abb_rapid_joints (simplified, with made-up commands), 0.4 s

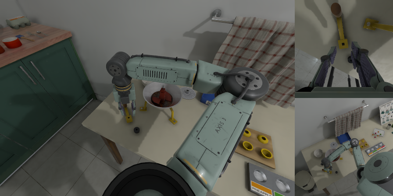R joints 48 102 -83 125 106 -90 -114, 590 104 76, -4 -1 -100, 20 -98 0, 38. Torso joints 586. Base. Camera 236 2 555, 68 2 -74, 3 -100 0
MoveAbsJ [47.9,101.7,-83.4,124.7,105.6,-89.7,-114.3], v10, fine, tool0;
g_MoveTo 37.6;
Set_torso [586.2];
Set_base [0.0,0.0,0.0];

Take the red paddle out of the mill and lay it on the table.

MoveAbsJ [54.3,110.5,-73.4,118.9,117.3,-93.5,-91.2], v300, fine, tool0;
Set_base [-0.1,0.0,0.0];
